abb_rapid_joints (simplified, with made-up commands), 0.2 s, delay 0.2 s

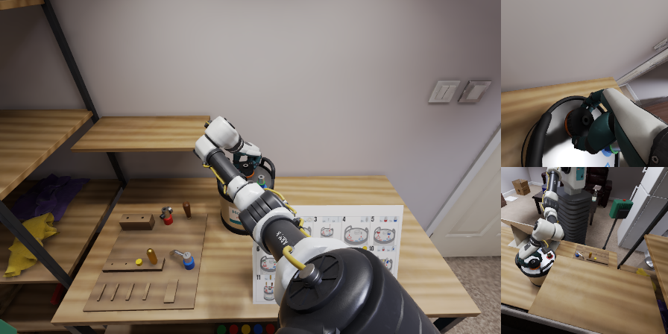R joints 39 36 54 -9 -94 82, 446 -651 214, 1 1 -100, -29 -96 -1, 51, tips 15 13 124, 24 79 125, 6 78 125, -10 42 56, -22 41 51. Torso joints 436. Base. Head -56 38. Camera 42 -79 772, 44 -65 -62, -83 -56 0
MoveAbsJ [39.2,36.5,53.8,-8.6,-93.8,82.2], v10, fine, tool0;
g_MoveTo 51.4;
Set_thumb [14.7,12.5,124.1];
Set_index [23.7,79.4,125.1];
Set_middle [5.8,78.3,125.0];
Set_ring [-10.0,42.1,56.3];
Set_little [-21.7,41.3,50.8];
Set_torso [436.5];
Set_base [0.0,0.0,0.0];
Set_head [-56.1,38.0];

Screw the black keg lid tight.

MoveAbsJ [42.3,35.3,49.6,-11.2,-95.1,85.6], v100, fine, tool0;
g_MoveTo 51.2;
Set_thumb [15.3,11.5,124.1];
Set_index [23.8,80.5,125.6];
Set_middle [5.8,79.5,125.6];
Set_ring [-10.1,42.3,56.0];
Set_little [-21.3,41.3,50.8];
Set_base [0.1,0.1,0.0];
